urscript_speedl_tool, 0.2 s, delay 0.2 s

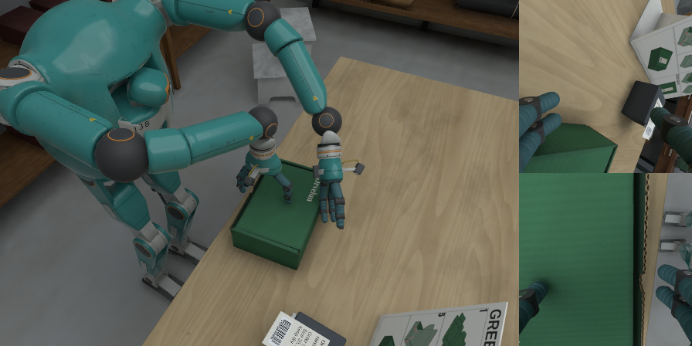R 3 782 620, 3 100 -2, -91 3 41, 107, tips 0 -66 144, 12 58 146, -12 58 146. L 169 764 520, 7 67 -74, 6 -75 -66, 88, tips 0 53 146, 12 -52 147, -12 -52 147. Base. Camera 1674, -1 75 66, 100 1 0

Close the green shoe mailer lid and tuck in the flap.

speedl(in_tool([0.001, 0.002, -0.010, 0.00, 0.00, 0.00]), a=5) # right
rq_move(60) # right
set_thumb([0.000, 0.030, 0.000]) # right
set_index([0.000, -0.024, -0.001]) # right
set_middle([0.000, -0.021, 0.003]) # right
speedl(in_tool([0.000, 0.000, 0.000, 0.00, 0.00, 0.00]), a=5) # left
rq_move(76) # left
set_thumb([0.000, 0.000, 0.000]) # left
set_index([0.000, 0.000, 0.000]) # left
set_middle([0.000, 0.000, 0.000]) # left
set_base([0.000, 0.000, 0.00])
